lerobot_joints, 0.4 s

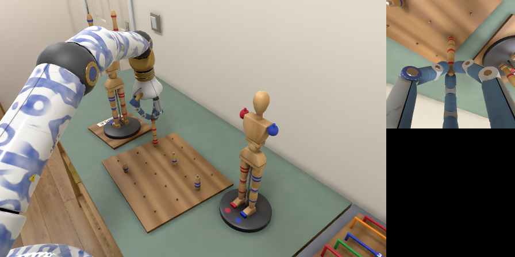R joints -41 59 3 47 -3 67 -54, 556 440 141, 11 8 -99, -13 99 6, 8, tips 0 -11 146, 10 6 146, -11 6 146. Torso joints 590. Base. Camera 204 -283 624, 48 67 -56, 81 -59 -1
{"j1.pos": -40.9, "j2.pos": 59.0, "j3.pos": 2.5, "j4.pos": 46.6, "j5.pos": -3.4, "j6.pos": 66.7, "j7.pos": -53.8, "grip.pos": 6, "thumb_x.pos": 0.0, "thumb_y.pos": -11.3, "thumb_z.pos": 145.8, "index_x.pos": 10.4, "index_y.pos": 6.4, "index_z.pos": 145.9, "middle_x.pos": -11.3, "middle_y.pos": 6.3, "middle_z.pos": 145.8, "t1.pos": 590.1, "forward.pos": 0.0, "left.pos": 0.0, "turn_left.pos": 0.0}

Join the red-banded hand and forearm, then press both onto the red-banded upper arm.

{"j1.pos": -40.9, "j2.pos": 60.4, "j3.pos": 2.6, "j4.pos": 47.0, "j5.pos": -3.5, "j6.pos": 65.0, "j7.pos": -53.8, "grip.pos": 0, "thumb_x.pos": 0.0, "thumb_y.pos": 3.8, "thumb_z.pos": 137.2, "index_x.pos": -8.6, "index_y.pos": -4.9, "index_z.pos": 132.8, "middle_x.pos": 7.7, "middle_y.pos": -4.1, "middle_z.pos": 133.7, "t1.pos": 589.9, "forward.pos": -0.2, "left.pos": -0.1, "turn_left.pos": 0.0}
